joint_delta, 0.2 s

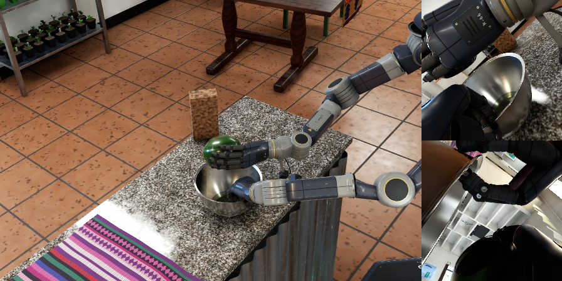R joints 6 56 -74 55 -50 -43 22, 756 -34 218, 85 -52 -4, 52 84 13, 96, tips 17 -20 120, 24 115 120, 4 111 127, -14 107 122, -33 89 108. L joints 11 66 -47 26 91 -60 -72, 701 74 105, 12 -23 -97, -44 86 -26, 3, tips 15 -40 124, 21 -59 123, 5 -58 122, -12 -71 122, -28 -73 109. Torso joints 689. Camera 830 1247 1228, -2 -80 -60, -100 8 -6

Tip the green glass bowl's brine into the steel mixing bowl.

R500501495500491496490500t491512503i499493503m500489502r502488503l504494501 L501499500502500500499497t500489496i500503499m500505498r500499500l500501500
